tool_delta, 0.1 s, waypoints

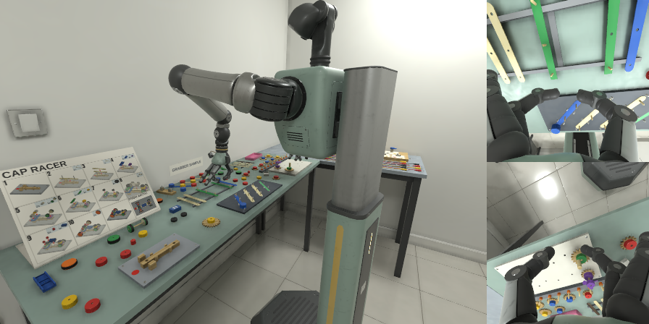R 364 347 1330, -1 100 0, -78 0 -62, 41, tips 0 -31 145, 23 102 129, 0 28 146, -23 102 129. L -114 387 1043, -5 100 -5, 73 7 68, 24, tips 0 22 129, 23 -102 130, 0 -20 131, -23 -102 129. Base. Camera 460, 0 27 96, 100 1 0

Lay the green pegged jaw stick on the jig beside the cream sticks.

R500500500500500500501t500499500i500501500m500500500r500501500 L535459523500499480501t500500500i500500500m500500500r500500501 B500501500
